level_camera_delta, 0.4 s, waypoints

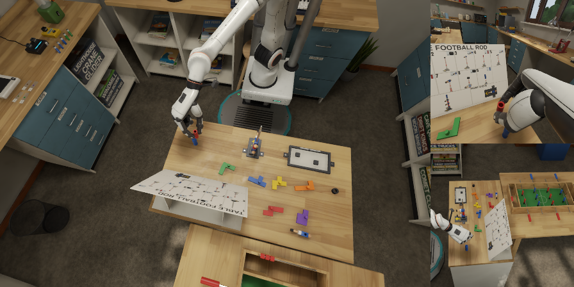R -135 777 395, 22 89 -40, -82 -6 -57, 4, tips 21 48 176, 23 82 178, 9 64 89, -15 61 80, -31 60 72. Base. Camera 958, -5 91 40, 100 6 0

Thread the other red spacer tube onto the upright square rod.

R584442498505487499496t501514496i502485495m500499500r500501500l501500500 B500500500
